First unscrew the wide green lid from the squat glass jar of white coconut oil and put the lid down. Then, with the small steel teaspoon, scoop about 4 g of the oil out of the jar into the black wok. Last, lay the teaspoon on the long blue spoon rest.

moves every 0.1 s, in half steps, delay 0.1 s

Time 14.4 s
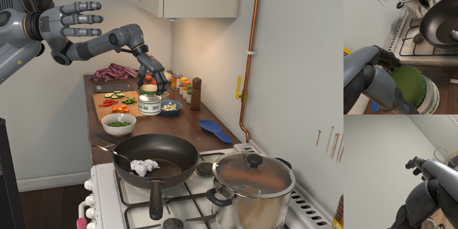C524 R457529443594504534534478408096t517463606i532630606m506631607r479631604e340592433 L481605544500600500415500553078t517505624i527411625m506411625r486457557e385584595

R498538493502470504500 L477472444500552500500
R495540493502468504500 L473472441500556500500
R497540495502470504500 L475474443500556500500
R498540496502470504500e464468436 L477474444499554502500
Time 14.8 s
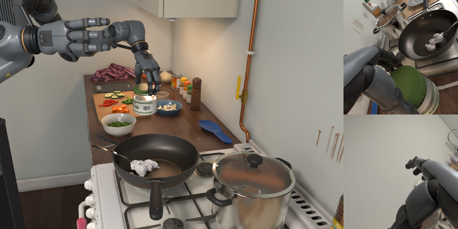C524 R457537442584506554554481418096t517463606i532630606m506631607r479631604e332590425 L476600533500600501441500581078t517505624i527411625m506411625r486457557e391581598

R500540497502468504500e470458430 L477474444499554502500t501471502
R500538497503468505500e474452431 L477474444497556500500
R500540497505470504500e481448435 L477474444500556500500
R500540497503470503500e489442436 L475472443500556500500
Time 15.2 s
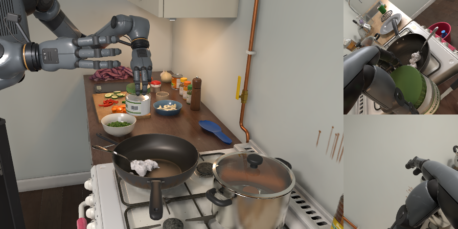C524 R457546443569506572572485432096t517463606i532630606m506631607r479631604e325582411 L471596521500600500479500598078t517505624i527411625m506411625r486457557e402578597

R501540496502468504500e496434436 L475472443499554502500
R501540496502468504500t500501501i500498502m500499501r500498501 L477474444499554502500
R500540497502470504500t500506505i499492506m500494506r501493506 L477474444500554500500
R500540497503470505500t500510509i498487510m500488510r501488510 L477474444500554500500
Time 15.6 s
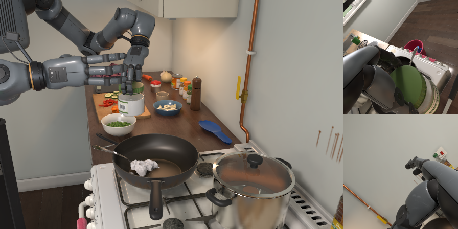C524 R456555442550506586586488451096t517464607i532629607m506630608r480630605e324569398 L466591508500600500521500598078t517505624i527411625m506411625r486457557e415575592

R501540496503470505500t500511508i499491507m500489509r501489509 L475474445499554502500
R503540497502468504500t500505504m500494504r501494504 L477474444499554502500t500472503
R501542498502468504500t500502502i500497502m500497502r500497502e549450481 L477474444500554500500e558474447
R501540498501470506500e550466493 L477472444500556500500e563456456
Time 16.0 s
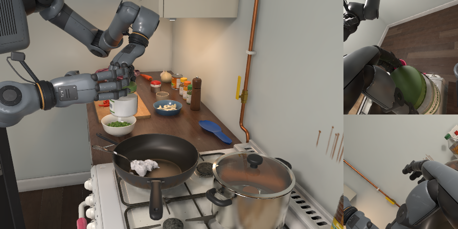C524 R456564442529505596596492472096t517474616i530618616m506619617r481618614e332553389 L461586496500600500559500581078t516506624i527411625m506411625r486457557e428571581

R500540500501470506500t500501500 L475472445500554500500e563444456
R500540500502468504500t500501500 L475474445500554500500e557442451
R502540501502468504500t500499500i500498501m500499501 L475474445499554502500e553442443
R502540501502468504500t500498499i500501500m500501500r500501499 L477474444497554500500e547440438
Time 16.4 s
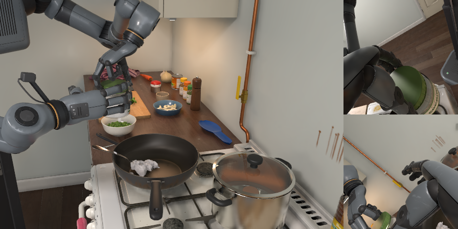C524 R456573442505504600600496495096t517476616i530616617m506618618r481617615e343548388 L456581484500600501587499549079t516506624i527411625m506411625r486457557e441560570

R502540501502470504500t500500499i500501500m500500499 L477474444498554499500e539440431
R502540501502470504500m500500499 L475472445500554500500e533438423
R502540501502470504500 L474472444500554500500e525440420
R500540503503470503500 L475474445500552500500t502471503i499517500e518438419
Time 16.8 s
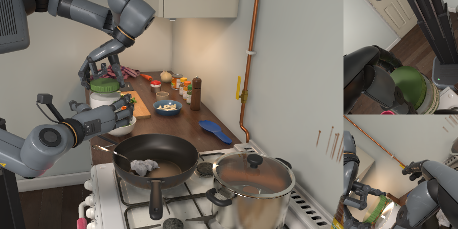C524 R455582442482501598598499518096t517477616i530617617m506618618r481618614e357549394 L451576472500600500600500510079t516506624i527411625m506411625r486457557e450547555

R494526523502478501500r500499501 L482480462500536500500e509454442
R485510552 L492488485498514499500e504480477
R478500570
R476498576
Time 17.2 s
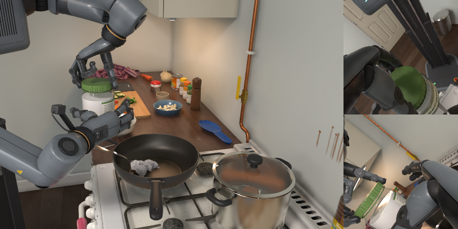C524 R453587449469500595595500531096t517477617i530617617m506618618r481617615e366552400 L448574464500600500599500488078t516506624i527411625m506411625r486457557e452538542

R477496574500500500500
R478500570 L500498500500500500500
R484502547
R493500518 Lt503472503
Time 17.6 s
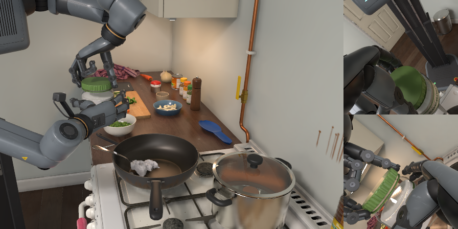C524 R449587465469500595595500531096t517477617i530617617m506618618r481617615e362553398 L448574465500600500599500488078t516506624i527411625m506411625r486457557e452538543

hold
hold
hold
hold
